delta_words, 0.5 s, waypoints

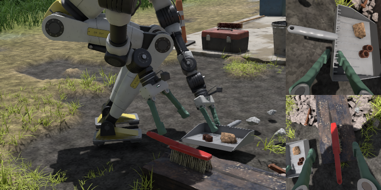R 81 498 1168, 45 85 -27, -65 10 -75, 122. L 298 689 1523, 29 76 -58, -66 -28 -70, 22. Camera 724, -2 32 95, 100 6 0

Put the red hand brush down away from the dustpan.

R left 10 up 82 away 11 tipaway 0 open 2 L right 2 up 24 away 6 tipaway 0 open 25
